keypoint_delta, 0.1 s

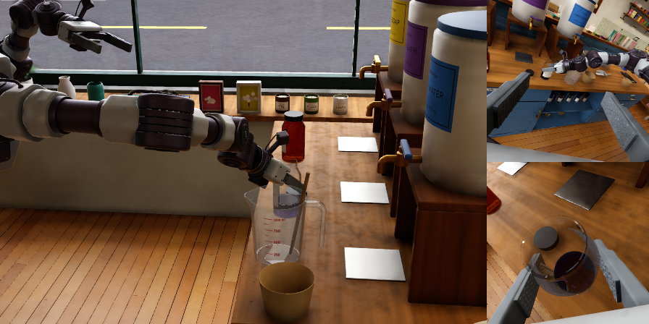R 102 643 1341, 57 64 52, 67 0 -74, 67. L -341 345 1545, 81 24 -53, -50 -18 -85, 104. Camera 719, -1 40 92, 100 2 0

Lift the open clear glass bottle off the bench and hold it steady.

R500500500506500493493500507 L500500500500500500500500500
